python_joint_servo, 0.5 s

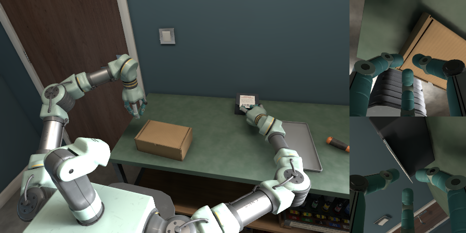R joints 87 53 -88 69 -74 21 31, 769 -361 902, 88 37 -31, -48 74 -47, 28, tips 0 -22 147, 19 11 146, -19 11 147. L joints 120 22 -99 76 -106 122 -23, 533 122 984, 0 0 -100, 82 -57 0, 16, tips 0 16 146, 14 -8 146, -14 -8 146. Torso joints 172. Base. Camera -180 -327 1580, 74 28 -61, 29 -95 -9
right.servo_j([1.519, 0.929, -1.542, 1.201, -1.295, 0.362, 0.544])
right.gripper.move(0.028)
right.move_thumb(0.000, -0.022, 0.147)
right.move_index(0.019, 0.011, 0.146)
right.move_middle(-0.019, 0.011, 0.147)
left.servo_j([2.090, 0.389, -1.728, 1.335, -1.857, 2.136, -0.401])
left.gripper.move(0.016)
left.move_thumb(0.000, 0.016, 0.146)
left.move_index(0.014, -0.008, 0.146)
left.move_middle(-0.014, -0.008, 0.146)
torso.move(0.172)
base.move(0.000, 0.000, 0.000)

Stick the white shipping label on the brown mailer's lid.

right.servo_j([1.468, 0.808, -1.419, 0.978, -1.203, 0.468, 0.306])
right.gripper.move(0.019)
right.move_thumb(0.000, -0.017, 0.147)
right.move_index(0.015, 0.009, 0.146)
right.move_middle(-0.015, 0.009, 0.147)
left.servo_j([2.091, 0.389, -1.728, 1.336, -1.857, 2.136, -0.400])
